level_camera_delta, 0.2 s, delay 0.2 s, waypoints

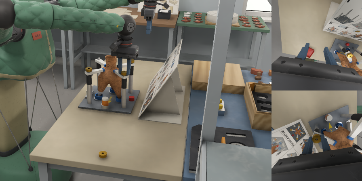R -31 561 1409, 0 100 0, -95 0 33, 27. L 87 470 1779, 0 100 0, -14 0 -99, 50. Camera 752, 1 42 91, 100 -3 0

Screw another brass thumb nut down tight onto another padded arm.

R499500500500529500515 L500499500500499500500
